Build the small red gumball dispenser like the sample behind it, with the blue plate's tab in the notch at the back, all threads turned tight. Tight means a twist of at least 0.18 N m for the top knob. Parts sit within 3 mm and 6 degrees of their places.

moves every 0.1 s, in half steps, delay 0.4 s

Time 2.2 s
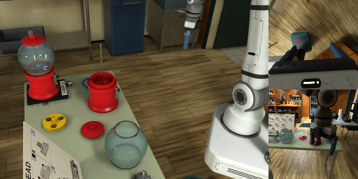C537 R574647544500600499535501594110e609550467

hold
B503500497
B512500488
B523499474
R495502503 B533499460
R499502503 B540499449
B544498439
B545497434
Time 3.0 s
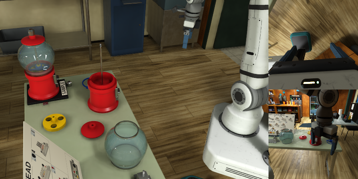C537 R572647547500600499537501593110e605550469

B541497438
R502498499 B534497446
B524496460
B512494478
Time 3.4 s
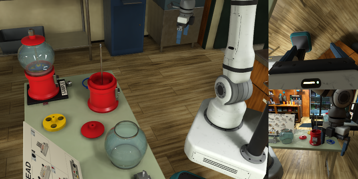C537 R568647561500600499547501588110e592550480

hold
R501498494
hold
hold
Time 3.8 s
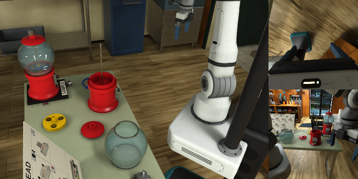C537 R570647570500600499556501583110e586550486

hold
hold
R477504477501498502460 B500500500
R453508452503498505460
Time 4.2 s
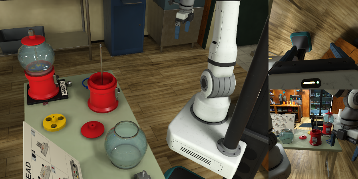C537 R570647569500600499556501583110e585550486

R434510431504496507460
R426510422506496508460
R422512420507496510460
R421512418505496511462
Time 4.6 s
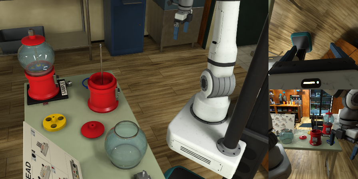C537 R565648564499600500556501583106e585549482

R420512417504494509500
R420512417504494509500
R418512418504496509500
R421512418504496509500
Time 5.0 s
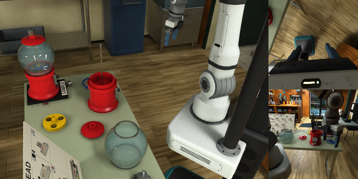C537 R549650548492600505553500585070e586547470

R421512418505494511500
R420512417503494512500
R419512415502496511500
R418512418504496509500
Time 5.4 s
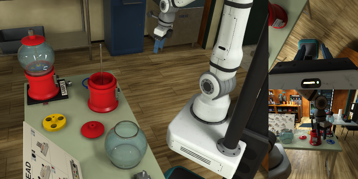C537 R532653530487599508550500586050e589547463

R418512418504494509500
R420512417502494511500
R420512417502496511500
R419512415503496512500
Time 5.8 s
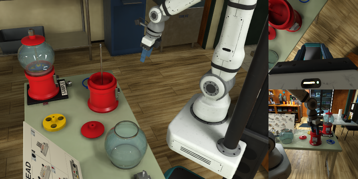C537 R515656513480597511547500588050e591547461

R417512416503494512500
R419512415502494511500
R417512416504494509500
R417514416504494509500
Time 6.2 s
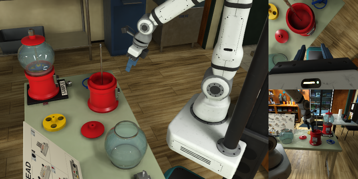C537 R499658495472595514544500590050e586547463

R419512415502496511500
R420512417502496511500
R420512417502494511500
R417514416502494511500
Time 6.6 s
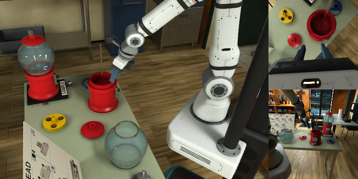C537 R482661478465592516541499591050e574548463

R416518422503494512500
R413526431505494511500
R409542450503494512500
R407556473503494512500
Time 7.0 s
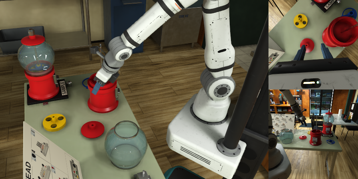C537 R465664460458589517538500593050e560551458

R413570500503496512500
R420576520503496512500
R426580533502494511500
R432578539504494509500
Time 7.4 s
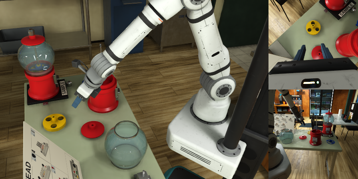C537 R446672449451585518534500594050e543559452

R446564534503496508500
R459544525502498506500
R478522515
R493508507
